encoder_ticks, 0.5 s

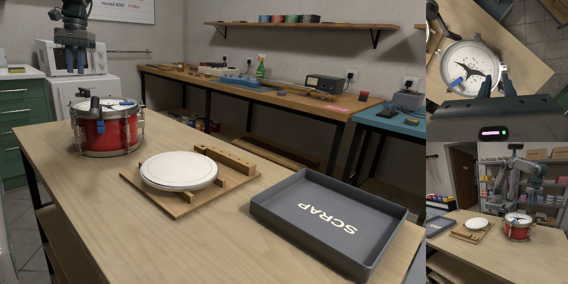R joints -45 41 11 66 -4 83 9, 415 467 255, -14 -9 -99, -72 69 4, 24. Torso joints 571. Base. Camera 198 -491 381, 60 70 -37, 77 -63 6
1532,2510,2177,2800,2005,2989,2151,24,571,0,0,2048

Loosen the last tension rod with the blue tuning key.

1594,2545,2116,2773,2174,3044,2490,24,571,0,0,2048
